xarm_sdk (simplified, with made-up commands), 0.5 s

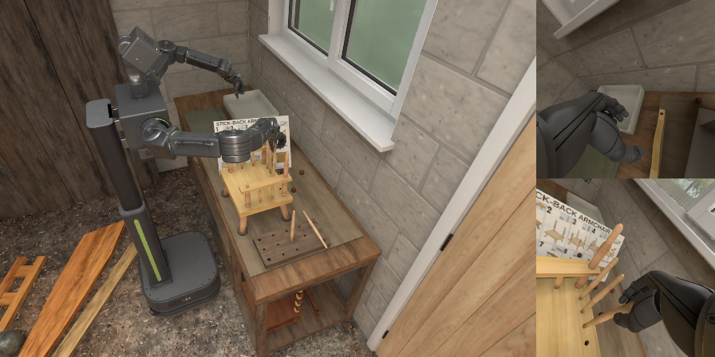R 551 -154 361, 0 0 -100, 77 64 0, 16, tips 13 25 104, 17 53 105, 3 54 105, -11 52 102, -23 52 92. L 575 374 359, 6 -20 -98, -71 -70 10, 52, tips 13 -7 104, 17 -72 105, 3 -72 105, -10 -72 102, -23 -74 92. Base. Camera 52 -1202 1243, 30 67 -68, 92 -40 2
right.set_servo_cartesian([550.6, -153.8, 360.9, 179.9, -0.1, 129.4])
right.set_gripper_position(170)
right.move_thumb(12.6, 24.8, 104.4)
right.move_index(17.3, 53.4, 105.4)
right.move_middle(2.8, 53.7, 104.9)
right.move_ring(-10.7, 52.3, 101.9)
right.move_little(-22.9, 52.2, 91.6)
left.set_servo_cartesian([574.9, 373.7, 358.7, 174.1, -10.8, -44.5])
left.set_gripper_position(548)
left.move_thumb(12.6, -7.0, 104.4)
left.move_index(17.1, -71.6, 105.4)
left.move_middle(3.2, -71.6, 105.3)
left.move_ring(-10.1, -72.1, 102.2)
left.move_little(-22.8, -74.2, 91.9)
base.move(0.0, 0.0, 0.0)

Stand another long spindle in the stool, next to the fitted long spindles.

right.set_servo_cartesian([550.2, -156.7, 413.4, 179.9, -0.2, 129.4])
right.set_gripper_position(230)
right.move_thumb(12.6, 22.4, 104.4)
right.move_index(17.3, 55.9, 105.4)
right.move_middle(3.8, 56.2, 104.9)
right.move_ring(-10.7, 56.7, 101.9)
right.move_little(-22.9, 58.3, 91.7)
left.set_servo_cartesian([574.8, 373.9, 358.7, 174.1, -10.8, -44.5])
left.set_gripper_position(551)
left.move_thumb(12.6, -6.8, 104.4)
left.move_index(17.1, -71.8, 105.4)
left.move_middle(3.3, -72.0, 105.3)
left.move_ring(-10.1, -72.3, 102.2)
